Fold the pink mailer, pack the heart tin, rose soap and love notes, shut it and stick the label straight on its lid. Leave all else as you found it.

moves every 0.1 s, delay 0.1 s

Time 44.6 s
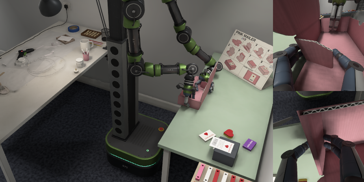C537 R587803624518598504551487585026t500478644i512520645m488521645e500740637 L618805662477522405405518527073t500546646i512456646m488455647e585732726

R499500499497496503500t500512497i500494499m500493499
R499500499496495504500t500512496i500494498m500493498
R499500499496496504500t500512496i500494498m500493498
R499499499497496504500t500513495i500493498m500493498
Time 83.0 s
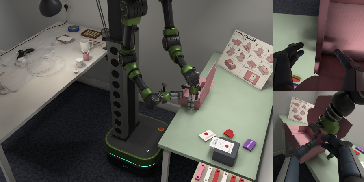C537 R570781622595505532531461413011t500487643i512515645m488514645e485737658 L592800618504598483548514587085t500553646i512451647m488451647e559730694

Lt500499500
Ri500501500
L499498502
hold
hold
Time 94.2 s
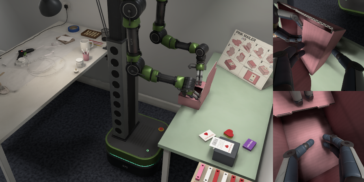C537 R597804640554579530568480430023t500480645i512519647m488519646e499740637 L608797668488576436519565574073t500545645i512455647m488456647e541740740

Rt500490503
L500502500503501499500t500492500
L500503499507504496500t500488500
L500504498511506494500t500496500
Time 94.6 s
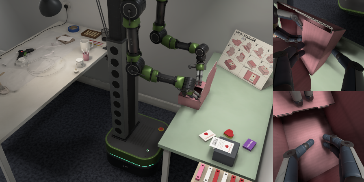C537 R597804640554579530568480430023t500480645i512519647m488519646e499740637 L608797668489576436519565574071t500544646i512455647m488456647e541740740

L500504497513508493500t500498500i500506500m500506500
L500505496514507493500
L501505497514506492500t500496499i500508499m500508499
L501505498515505492500t500494499i500505500
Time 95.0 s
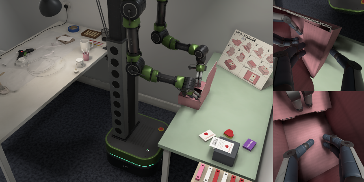C537 R597804640554579530568480430023t500480645i512519647m488519646e499740637 L609798667490585448530552580064t500539646i512458647m488459647e544740739

L502505499515505492500t500494499i500505500m500505500
L502505499515504493500t500495500i500505500m500505500
L502505499514504493500t500495500i500505500m500505500
L502505499513503494500t500496500i500505500m500505500
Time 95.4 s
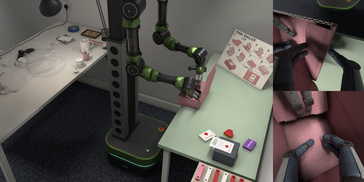C537 R597804640554579530568480430023t500480645i512519647m488519646e499740637 L609800667496593464538535586052t500533645i512464646m488464646e547740736

L502505500511502494500t500496500i500505500m500505500
L502505501510501495500t500496500i500505500m500505500
L502506502509501496500t500496500i500505500
L502505501507501497500t500496500i500505500m500504500
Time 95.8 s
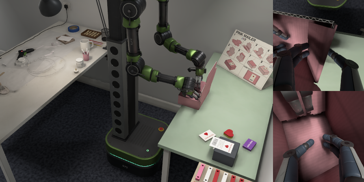C537 R597804640554579530568480429023t500480645i512519647m488519646e499740637 L610801667501597476542522588044t500529645i512468646m488468646e549740733

Lm500505500
Lt500496500i500504500m500505500
Lt500496499i500505499m500505500
Lt500494498i500506499m500505499
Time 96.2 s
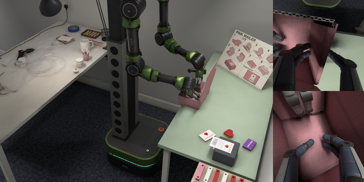C537 R597804640554579530568480429023t500480645i512519647m488519646e499740637 L610803668504598483544513589036t500525645i512472646m488473646e550740732

Lt500493498i500506499m500506499
Lm500506499
Lt500492498i500505499m500506499
Lt500491498i500506499m500506499
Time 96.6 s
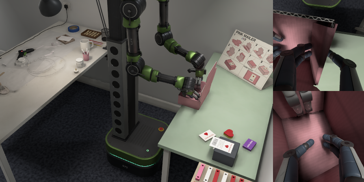C537 R597804640553579530568480430023t500480645i512519647m488519646e499740637 L610803668505598483544513589030t500523644i512476646m488476646e550740732

L500500500501500500500t500490498i500506499m500506499
L500500501502502499500t500489497i500506499m500507499
L501501501504503499500t500488497i500506499m500507499
L501501501506504499500t500487496i500506498m500508498
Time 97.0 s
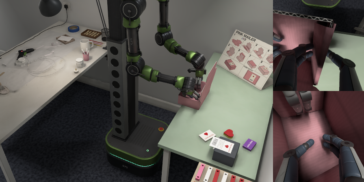C537 R597804640553579530568480430023t500480645i512519647m488519646e499740637 L610803669505599484544513589025t500521644i512479646m488479646e550740732

L501501502506504499500t500487496i500507498m500508498
L501501503506504498500t500487495i500509497m500510497
L502500503t500486495i500510497
Rt500491503 L502500504503502499500i500511497m500511497
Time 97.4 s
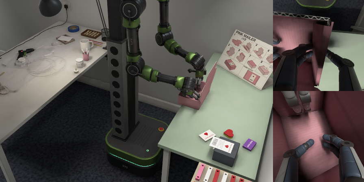C537 R597804640554579530568480429023t500479646i512519647m488519646e499740637 L611803669506599490548506587022t500518644i512479646m488480646e551740730

L502499504t500486495i500512497m500512497
L502499504502501500500
L502499504t500486494i500515495m500514495
L502499504
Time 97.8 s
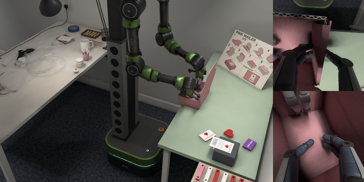C537 R597804640554579530568480429023t500479646i512519647m488519646e499740637 L611803670506599492550504586020t500516644i512478646m488479646e551740730

L502498505t500486493i500517494m500516494
hold
Lt500485493i500518494m500518494
Lt500485493i500519493m500518493
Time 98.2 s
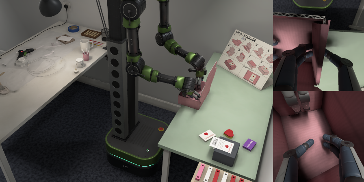C537 R597804640554579530568481429023t500479646i512519647m488519646e499740637 L611803670506600492550504586018t500515643i512479646m488480646e551740730

Lt500484493i500519493m500518493
Rt500492502 Lt500483493i500518494m500517494
Lt500484493i500515495
Lt500484493m500512496
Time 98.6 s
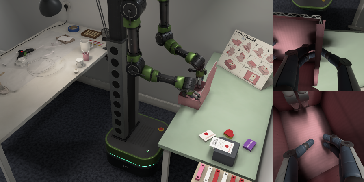C537 R597804640553579530568481429023t500479646i512519647m488519646e499740637 L612803671506600493550503586004t500510642i512488644m488489643e551740731

Rt500492503 Lt500487495i500510497m500510497
L500498500t500493497i500505498m500506498
L500499500t500498500i500501500m500502500
L500500500t500499500i500499500m500501500
Rt500492502 L500501500t500501500m500499500
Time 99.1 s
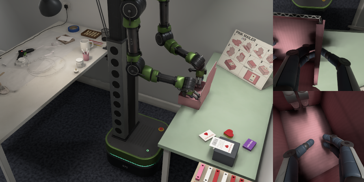C537 R597804640553579530568480429023t500479646i512519647m488519646e499740637 L612803671506600493550503586005t500511643i512488645m488488645e551740731

L500502500t500499500m500501500
Lt500500501i500500501m500501500
Lm500501500
hold
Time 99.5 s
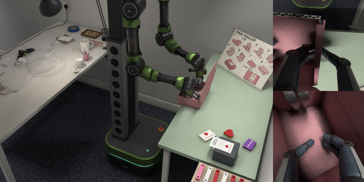C537 R597804640554579530568480429023t500480645i512519647m488519646e499740637 L612803671506600493550503586008t500512644i512486645m488487645e551740730

Lt500499500i500501500
Li500502500
Rt500493503
hold
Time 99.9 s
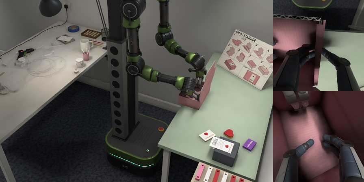C537 R597804640554579530568480429023t500479645i512519647m488519646e499740637 L612803671506600493550503586008t500512645i512486646m488487646e551740730

Lt500498499
L500501501
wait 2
Lt500499500
L500500500
L500500500501501500500
hold
